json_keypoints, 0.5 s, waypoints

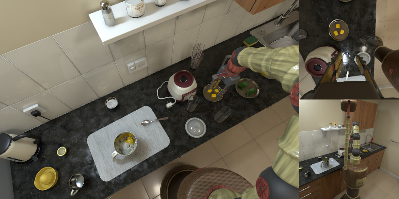R 569 -186 239, -1 9 -100, -99 -15 -1, 48. Base. Camera 226 237 1062, 42 -5 -90, -23 -97 -5
{"arm": {"points": [569.8, -196.1, 358.7, 602.8, -180.6, 239.4, 535.5, -190.5, 238.9]}, "base": [0.0, 0.0, 0.000]}

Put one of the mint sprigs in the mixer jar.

{"arm": {"points": [578.7, -380.8, 321.9, 611.0, -370.1, 201.9, 545.6, -388.8, 201.9]}, "base": [0.2, 0.1, 0.000]}
